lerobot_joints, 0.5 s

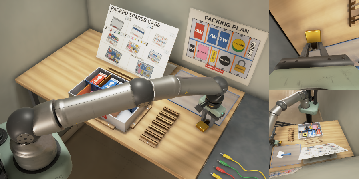R joints 22 76 22 39 -23 68 -13, 737 -180 16, 0 0 -100, -10 99 0, 34. Torso joints 534. Base. Camera -3 -672 1016, 41 59 -70, 83 -56 1
{"j1.pos": 21.6, "j2.pos": 75.7, "j3.pos": 22.0, "j4.pos": 39.5, "j5.pos": -23.0, "j6.pos": 67.7, "j7.pos": -12.7, "grip.pos": 30, "t1.pos": 534.0, "forward.pos": 0.0, "left.pos": 0.0, "turn_left.pos": 0.0}

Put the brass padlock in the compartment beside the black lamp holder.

{"j1.pos": 23.0, "j2.pos": 64.4, "j3.pos": 22.4, "j4.pos": 51.5, "j5.pos": -21.9, "j6.pos": 67.4, "j7.pos": -11.1, "grip.pos": 21, "t1.pos": 534.2, "forward.pos": 0.0, "left.pos": 0.0, "turn_left.pos": 0.0}
